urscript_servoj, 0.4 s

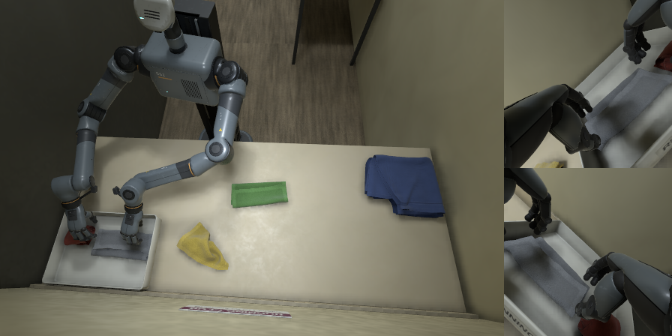R joints 45 43 -36 78 51 -53 10, 744 -230 107, 12 4 -99, 93 35 13, 45, tips 16 16 124, 26 77 125, 6 78 125, -15 78 121. L joints 72 23 -78 73 33 -65 80, 710 -48 103, 12 1 -99, -99 -1 -12, 45, tips 16 -16 124, 26 -77 125, 6 -78 125, -15 -78 121. Torso joints 641. Base. Camera 751 500 1196, -36 -13 -92, -25 97 -4
servoj([0.7793, 0.7507, -0.6240, 1.3609, 0.8968, -0.9168, 0.1780]) # right
rq_move(135) # right
set_thumb([0.016, 0.016, 0.124]) # right
set_index([0.026, 0.077, 0.125]) # right
set_middle([0.006, 0.078, 0.125]) # right
set_ring([-0.015, 0.078, 0.121]) # right
servoj([1.2558, 0.3947, -1.3638, 1.2694, 0.5732, -1.1268, 1.3932]) # left
rq_move(137) # left
set_thumb([0.016, -0.016, 0.124]) # left
set_index([0.026, -0.077, 0.125]) # left
set_middle([0.006, -0.078, 0.125]) # left
set_ring([-0.015, -0.078, 0.121]) # left
set_torso([0.641])
set_base([0.000, 0.000, 0.0000])

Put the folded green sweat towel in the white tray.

servoj([0.6466, 0.8434, -0.5655, 1.6051, 0.8314, -0.9204, 0.2728]) # right
rq_move(128) # right
set_thumb([0.017, 0.015, 0.124]) # right
set_index([0.026, 0.079, 0.125]) # right
set_middle([0.006, 0.079, 0.125]) # right
set_ring([-0.015, 0.079, 0.121]) # right
servoj([1.2402, 0.4897, -1.3764, 1.5005, 0.4797, -1.2338, 1.4991]) # left
rq_move(127) # left
set_thumb([0.017, -0.014, 0.124]) # left
set_index([0.026, -0.078, 0.125]) # left
set_middle([0.006, -0.079, 0.125]) # left
set_ring([-0.015, -0.079, 0.121]) # left
set_base([0.000, 0.000, -0.0005])
